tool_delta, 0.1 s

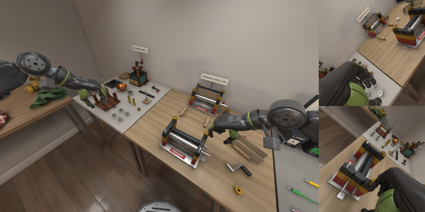R 244 409 252, 0 100 1, -82 0 57, 27, tips 15 14 125, 16 69 125, 7 44 74, -10 40 66, -21 39 60. L -272 319 368, 0 100 -1, -81 0 -58, 30, tips 15 -24 125, 21 -69 126, 4 -69 126, -13 -69 122, -27 -71 109. Base. Camera 551, 0 67 74, 100 0 0

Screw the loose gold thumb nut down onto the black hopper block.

R507504501500500499506t500501500i500513501m500500500r500500499l500500500 L500500500500500500500t500500500i500499500m500500500r500501500l500500500 B500500500
